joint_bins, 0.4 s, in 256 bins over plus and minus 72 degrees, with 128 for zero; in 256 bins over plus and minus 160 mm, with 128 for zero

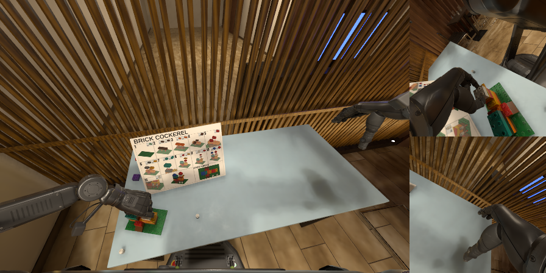R joints 32 104 -23 111 -87 58 -162, 394 -469 394, 0 0 -100, 100 0 0, 96, tips 15 -12 123, 21 106 124, 4 106 125, -13 107 122, -28 104 102. L joints 29 79 -64 126 98 -46 -72, 221 228 114, 3 -4 -100, 17 98 -4, 14, tips 16 -28 124, 15 -68 125, 6 -45 63, -10 -43 56, -22 -42 51. Torso joints 335. Base. Head 0 46. Camera 77 -1 707, 69 0 -73, 0 -100 0

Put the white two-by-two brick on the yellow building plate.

128 128 128 128 128 128 128 255 128 128 128 128 128 128 128 128 128 128 128 128 128 128 128 127 128 127 128 123 131 138 0 129 122 124 129 134 124 128 128 128 128 128 128 128 128 128 128 128 128 128 128 128
